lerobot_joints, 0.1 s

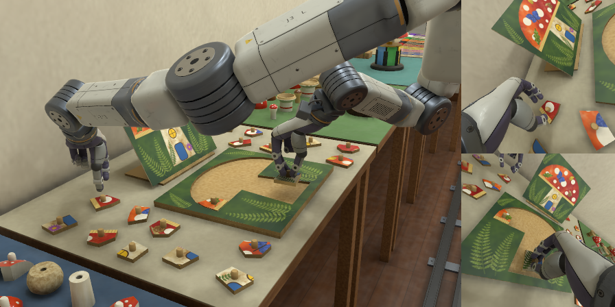R joints 18 3 -68 110 -19 -104 70, 372 68 70, 0 0 -100, 99 -12 0, 5, tips 15 35 124, 23 55 125, 6 56 126, -10 41 61, -21 40 55. L joints 57 33 -57 43 91 -53 -53, 699 297 60, 0 0 -100, -70 71 0, 33, tips 15 -23 124, 24 -71 126, 6 -71 125, -9 -40 66, -21 -39 60. Torso joints 777. Base. Camera -39 885 483, 52 -76 -38, -83 -56 -2
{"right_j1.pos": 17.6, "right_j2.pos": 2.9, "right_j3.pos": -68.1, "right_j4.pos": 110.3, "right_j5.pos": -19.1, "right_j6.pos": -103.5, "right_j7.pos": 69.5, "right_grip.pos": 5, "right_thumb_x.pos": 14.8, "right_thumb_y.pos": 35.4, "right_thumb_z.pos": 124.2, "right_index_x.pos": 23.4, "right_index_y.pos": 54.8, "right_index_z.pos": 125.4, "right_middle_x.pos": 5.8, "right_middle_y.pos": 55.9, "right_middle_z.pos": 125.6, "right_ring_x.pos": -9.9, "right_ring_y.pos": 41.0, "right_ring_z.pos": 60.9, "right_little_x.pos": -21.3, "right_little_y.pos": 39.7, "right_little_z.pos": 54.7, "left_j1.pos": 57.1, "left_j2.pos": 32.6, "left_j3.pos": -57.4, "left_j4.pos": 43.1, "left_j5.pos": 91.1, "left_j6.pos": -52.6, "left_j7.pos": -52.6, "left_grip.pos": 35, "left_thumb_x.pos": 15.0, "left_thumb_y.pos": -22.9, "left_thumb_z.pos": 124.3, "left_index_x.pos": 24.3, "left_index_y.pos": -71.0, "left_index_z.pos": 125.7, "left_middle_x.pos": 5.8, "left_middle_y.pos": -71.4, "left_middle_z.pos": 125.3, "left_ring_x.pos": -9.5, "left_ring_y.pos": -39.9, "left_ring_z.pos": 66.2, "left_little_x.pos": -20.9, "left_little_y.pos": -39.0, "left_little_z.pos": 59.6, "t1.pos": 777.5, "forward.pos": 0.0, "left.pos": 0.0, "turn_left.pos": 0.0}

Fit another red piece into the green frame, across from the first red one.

{"right_j1.pos": 16.2, "right_j2.pos": -0.4, "right_j3.pos": -68.7, "right_j4.pos": 105.9, "right_j5.pos": -23.0, "right_j6.pos": -105.4, "right_j7.pos": 73.9, "right_grip.pos": 0, "right_thumb_x.pos": 14.4, "right_thumb_y.pos": 38.5, "right_thumb_z.pos": 123.3, "right_index_x.pos": 23.1, "right_index_y.pos": 53.3, "right_index_z.pos": 124.9, "right_middle_x.pos": 6.6, "right_middle_y.pos": 54.4, "right_middle_z.pos": 125.1, "right_ring_x.pos": -10.1, "right_ring_y.pos": 40.3, "right_ring_z.pos": 61.3, "right_little_x.pos": -21.0, "right_little_y.pos": 39.7, "right_little_z.pos": 54.6, "left_j1.pos": 57.2, "left_j2.pos": 32.3, "left_j3.pos": -57.6, "left_j4.pos": 42.7, "left_j5.pos": 90.8, "left_j6.pos": -52.7, "left_j7.pos": -52.4, "left_grip.pos": 35, "left_thumb_x.pos": 15.1, "left_thumb_y.pos": -23.0, "left_thumb_z.pos": 124.3, "left_index_x.pos": 24.2, "left_index_y.pos": -70.9, "left_index_z.pos": 125.8, "left_middle_x.pos": 5.8, "left_middle_y.pos": -71.3, "left_middle_z.pos": 125.3, "left_ring_x.pos": -9.5, "left_ring_y.pos": -39.9, "left_ring_z.pos": 66.4, "left_little_x.pos": -21.2, "left_little_y.pos": -38.9, "left_little_z.pos": 59.4, "t1.pos": 777.5, "forward.pos": 0.0, "left.pos": -0.2, "turn_left.pos": 0.0}
